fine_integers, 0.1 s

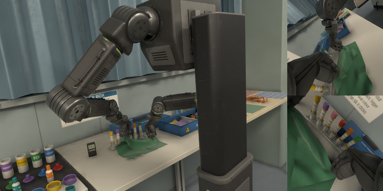R 364 -88 25, -21 0 -98, 98 0 -21, 0, tips 15 37 101, 17 50 105, 3 49 104, -11 46 102, -23 47 92. L 360 78 92, 1 -3 -100, -38 92 -4, 0, tips 12 -37 102, 17 -48 105, 3 -46 104, -11 -43 102, -23 -44 92. Base. Camera -464 632 473, 76 -63 -19, -65 -75 -10
36416,-8812,2548,-21097,-21086,2174,0,1452,3717,10130,1675,5024,10489,328,4901,10424,-1070,4564,10248,-2298,4698,9198,35996,7822,9196,-6074,30752,-555,0,1242,-3742,10226,1728,-4770,10516,292,-4625,10442,-1068,-4261,10243,-2341,-4398,9206,0,0,0

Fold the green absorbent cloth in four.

36445,-8819,2537,-21093,-21084,2171,19,1490,4825,9622,1664,3920,10083,351,4541,10260,-1062,4601,10239,-2305,4692,9199,34246,7407,8042,-6064,30756,-569,58,1478,-5043,9631,1689,-3782,10119,346,-4250,10251,-1068,-4342,10242,-2349,-4458,9204,16,16,-1
